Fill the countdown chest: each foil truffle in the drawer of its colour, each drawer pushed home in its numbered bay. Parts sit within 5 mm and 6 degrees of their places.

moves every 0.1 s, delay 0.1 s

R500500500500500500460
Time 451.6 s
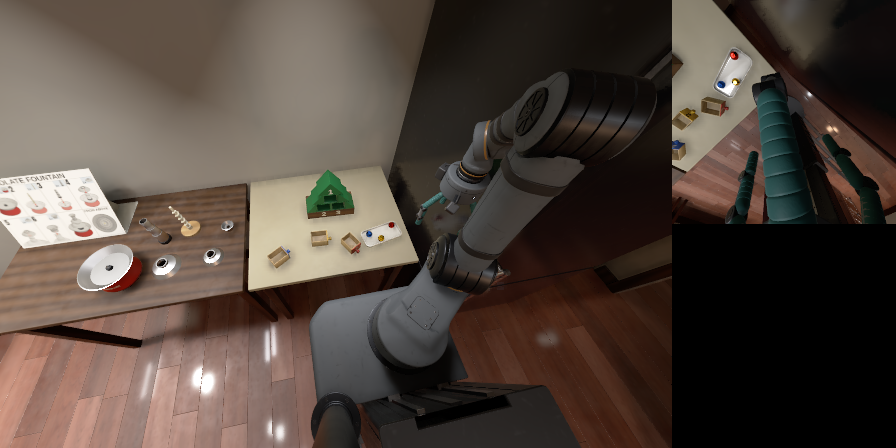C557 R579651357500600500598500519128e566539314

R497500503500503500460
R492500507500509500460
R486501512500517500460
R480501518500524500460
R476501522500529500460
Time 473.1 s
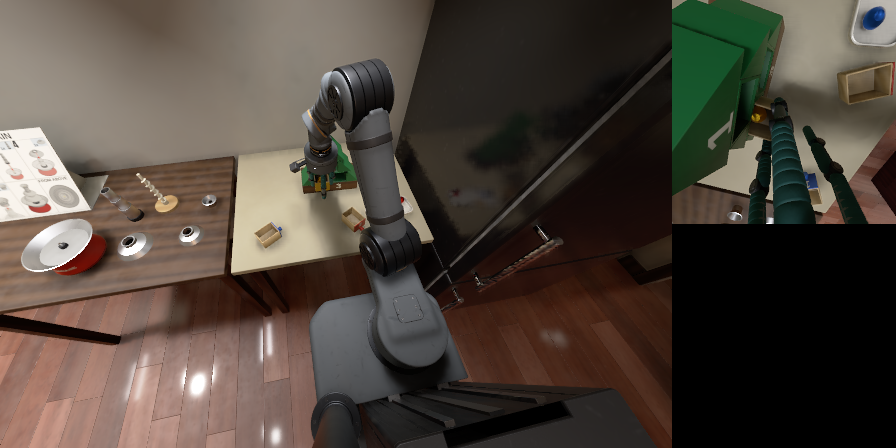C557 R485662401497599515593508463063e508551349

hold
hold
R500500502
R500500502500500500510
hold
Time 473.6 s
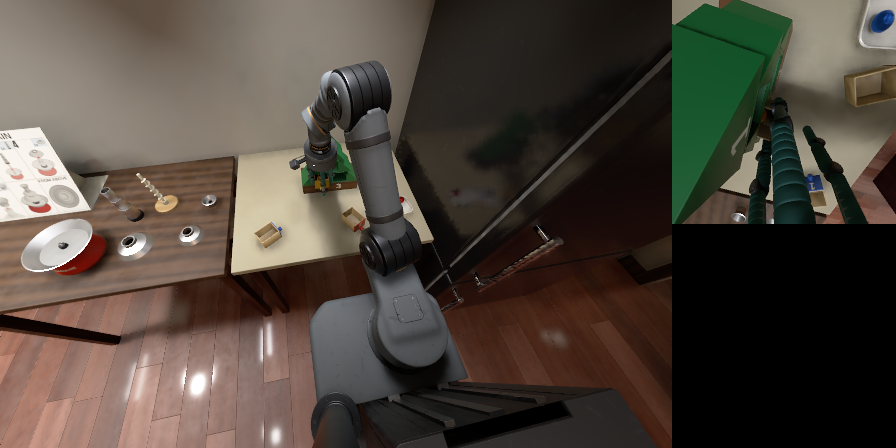C557 R484662403497599515593508463063e507552351

hold
hold
R501500498
R501500493
R501501488501500500500
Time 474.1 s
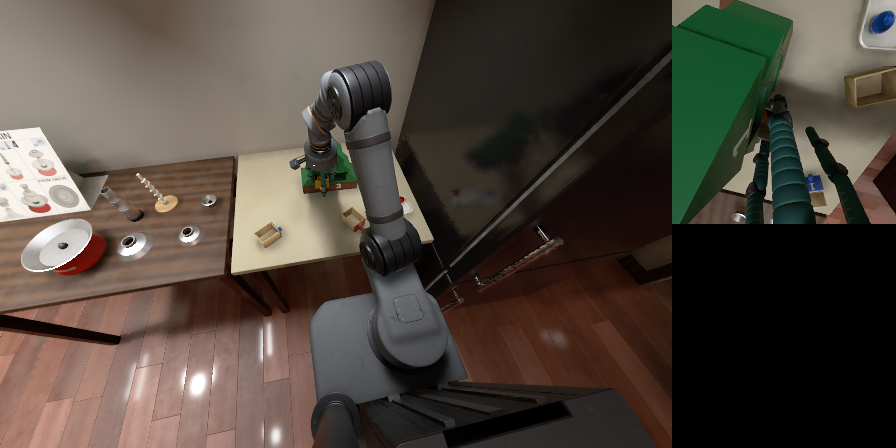C557 R485662403497599515593508463073e508552351

R502504485504500500500
R502508487506500500500
R502510494508500500500
R500510499507500501500
R498506499504500501500
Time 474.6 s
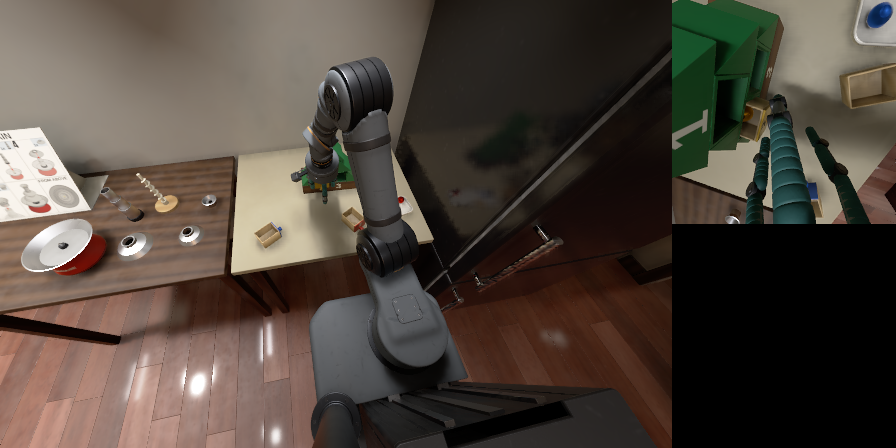C557 R486665398497597525593512464073e507549346

hold
hold
hold
R500500501500500500460
R500500500500500500460
R500500500500500500460
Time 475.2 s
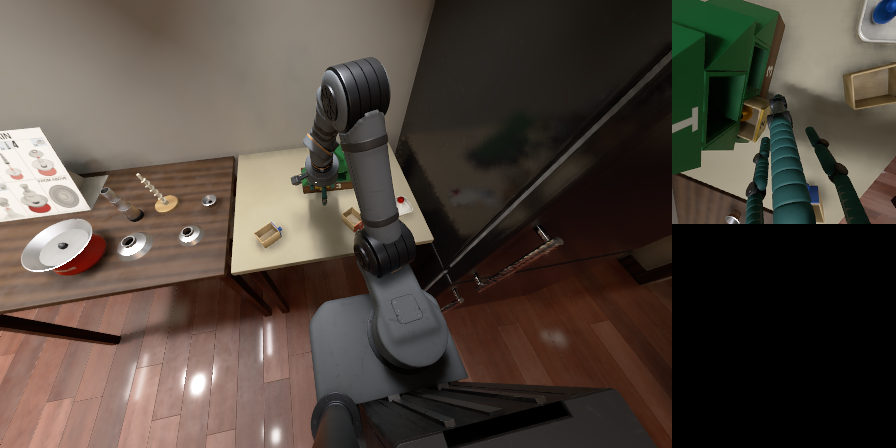C557 R485666398496596528592514465073e506549345

R500500500500500500460
R500500500500500500460
R500500500500500500460
R500500500500500500464
hold
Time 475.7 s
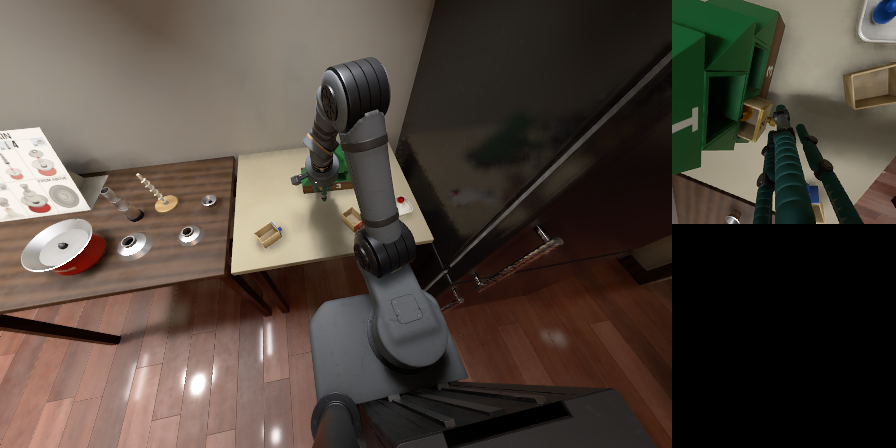C557 R485666398496596528592514465035e506549345

hold
hold
hold
hold
R500500501
R499500507
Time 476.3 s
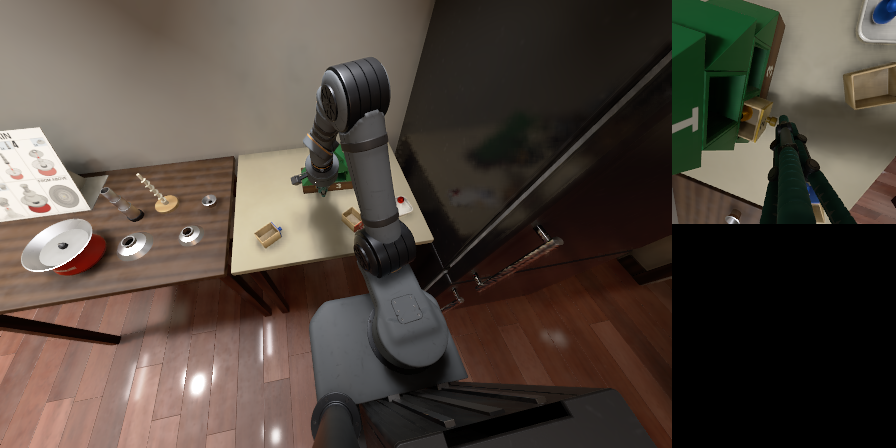C557 R485666398496596528592514465006e506549345

R498500514
R498500518
R498500518
R498499515
R498499512
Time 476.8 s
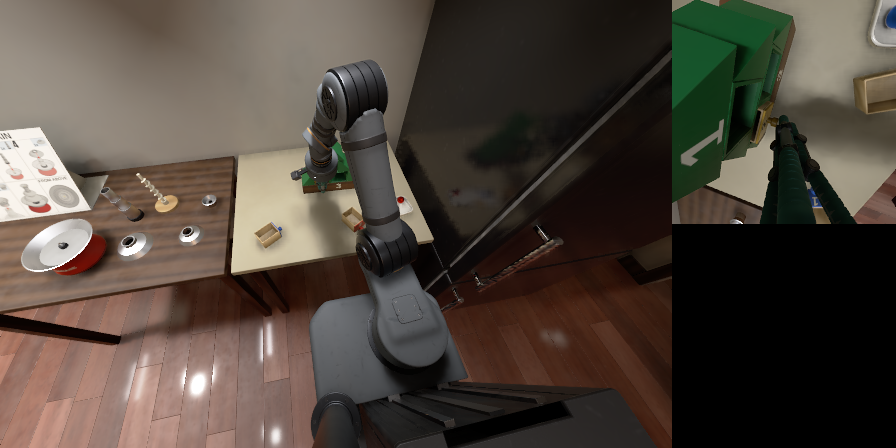C557 R485667403496596527592513464006e505551349

hold
hold
hold
hold
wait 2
R502498492500500500540
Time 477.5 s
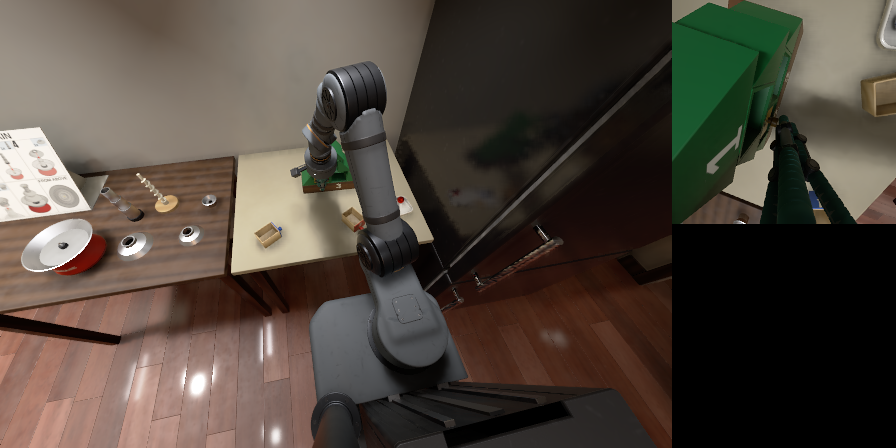C557 R484667406496596527592513464006e505552350

R505497481500501500500
R517497475499507502500
R530497478497515504500
R544498490495523505500
R553499501493528506500
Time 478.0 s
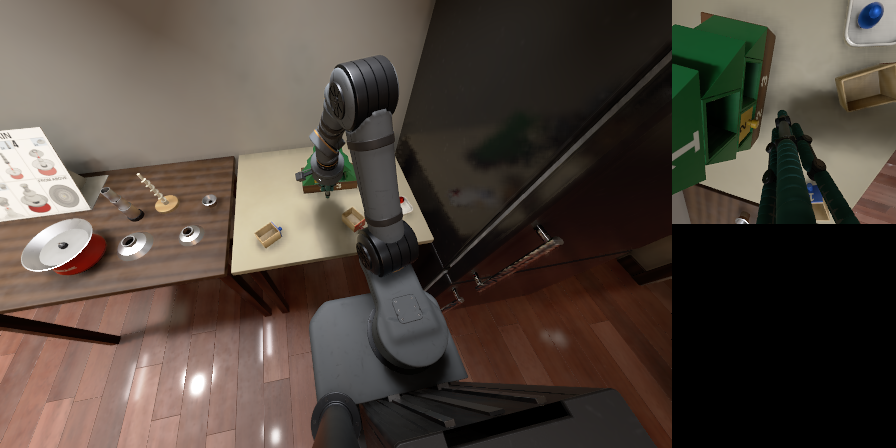C557 R492665397496596526587516454027e510547345

R556499505493530506500
R556499505493530505500
R556499504493531505500
R555499505494531504500
R556499505494531503500
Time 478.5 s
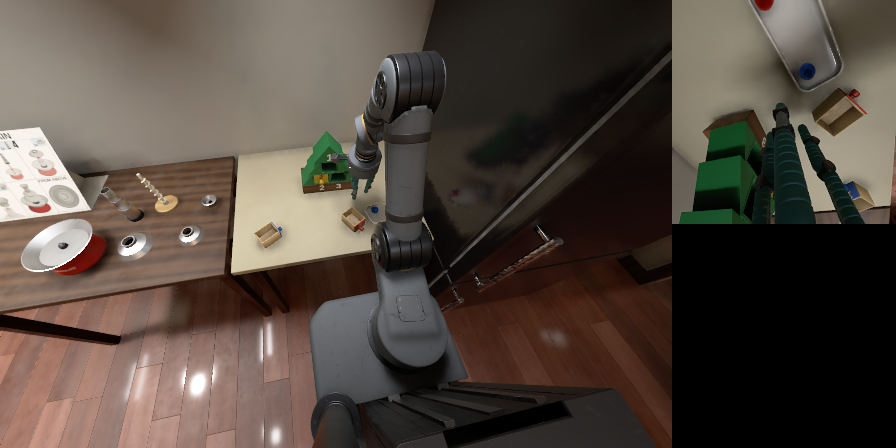C557 R521664399497599515548514413046e529547349

R555499505494531502500
R555498505494531501500
R553499505494529500500
R546501504495526500500
R538504503497522499500
